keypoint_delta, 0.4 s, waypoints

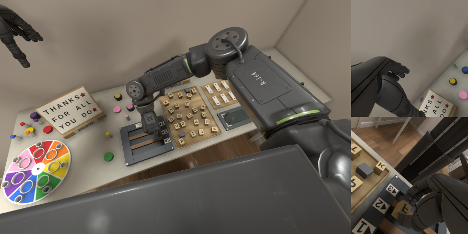R -79 537 224, 0 100 0, 34 0 -94, 22, tips 13 22 104, 20 56 105, 5 56 105, -9 36 47, -18 35 42. L -345 206 296, 0 100 0, 22 0 -98, 81, tips 13 10 103, 18 -89 104, 3 -90 105, -11 -90 102, -24 -88 86. Base. Head -13 61. Camera 599, 0 88 48, 100 0 0

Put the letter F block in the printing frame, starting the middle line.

R499502500507500486497500514t501511498i499494499m500494498r500500500l501499501 L500500500500500500500500500 B500500500
